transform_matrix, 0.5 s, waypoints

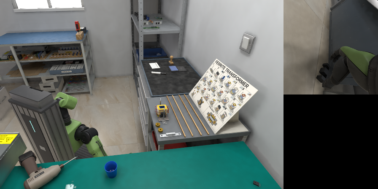R 364 -458 55, 4 -46 -89, 100 6 1, 76, tips 15 1 124, 24 92 126, 6 92 125, -10 40 66. Base. Camera -598 -900 1519, 76 35 -54, 41 -91 -1
matrix: -0.043 0.998 0.039 0.364 0.886 0.057 -0.461 -0.458 -0.463 0.015 -0.886 0.055; gripper: 0.076; thumb: 0.015 0.001 0.124; index: 0.024 0.092 0.126; middle: 0.006 0.092 0.125; ring: -0.010 0.040 0.066
base: 0.000 0.000 0.000

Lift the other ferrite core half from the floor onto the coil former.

matrix: -0.042 0.998 0.040 0.368 0.885 0.056 -0.463 -0.478 -0.464 0.016 -0.886 0.020
